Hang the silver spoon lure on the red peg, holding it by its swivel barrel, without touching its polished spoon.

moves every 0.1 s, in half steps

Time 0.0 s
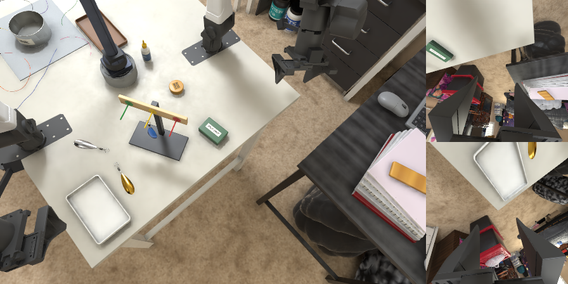C568 R430654255537591479590471532075 L563653351497589454598510514075

L500500500500500500460
L496504491500502500460
L488508474502506499460
L472516451503516501478
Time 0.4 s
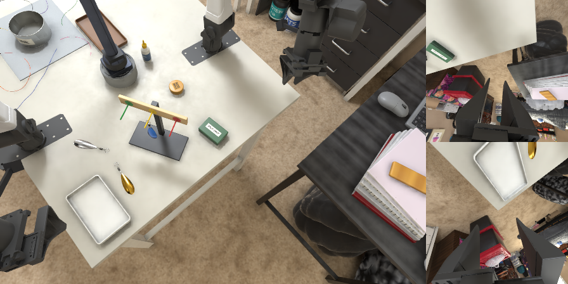C568 R430654255537591479590471532075 L561654349495589455599511511024

L451522426505526502500
L431524401504536505500
L412524382501544508500
L398526375500552509500
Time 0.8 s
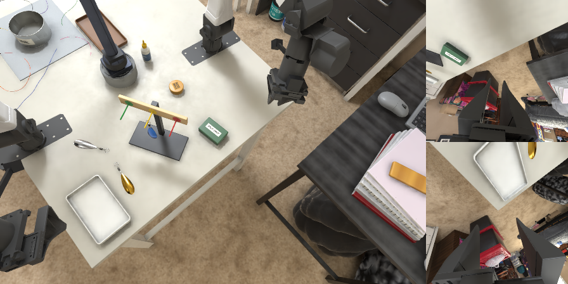C568 R430654255537591479590471532075 L550658335483590460599514491024

L389530377500556511500
L385530381499558513500
L381526382499558513500
L378526386498558514500
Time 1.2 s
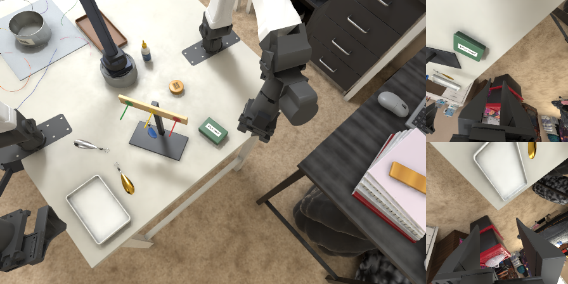C568 R430654255537591479590471532075 L533662317468589468591519463024

L373526388497560512500
L369530399497560512500
L365532410496562511500
L360534423495562509500
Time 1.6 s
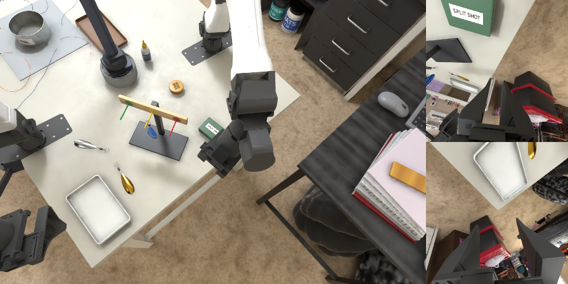C568 R430654255537591479590471532075 L514667300456587478575522437024

L354530434494564507500
L347528448494564505500
L343524463495564502500
L340522482493564499500
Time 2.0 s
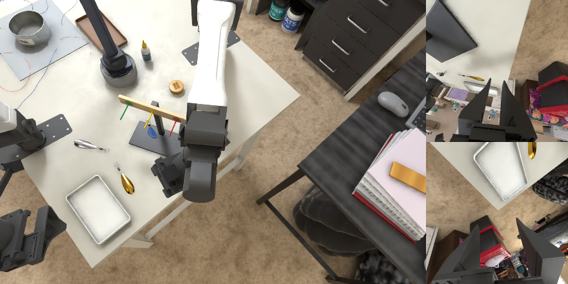C568 R430654255537591479590471532075 L494670290450586487554519418024

L343520498493564494500
L348516514491564491500
L353514525490564487500
L355510539489562485500
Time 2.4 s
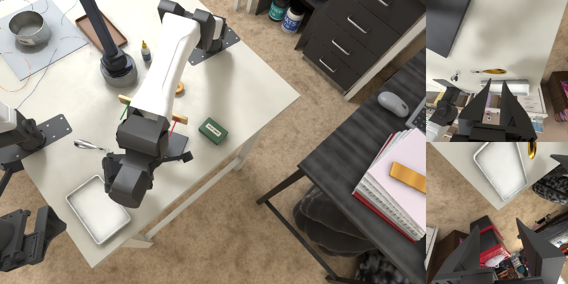C568 R430654255537591479590471532075 L465672290450586499522512403024

L355506552486562484500
L360502563486560484500
L370498567484556485500
L390498563483548488500
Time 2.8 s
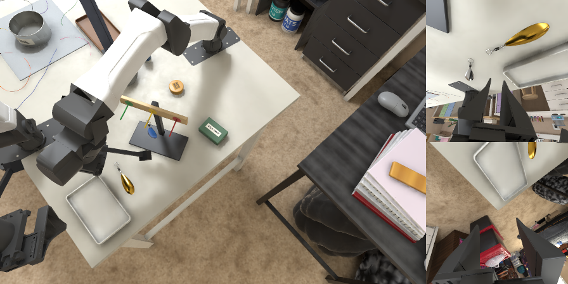C568 R430654255537591479590471532075 L444672298454589506496504400024

L414502552482540490500
L445508543487530491500
L474512534490520493500
L492508521493512494500
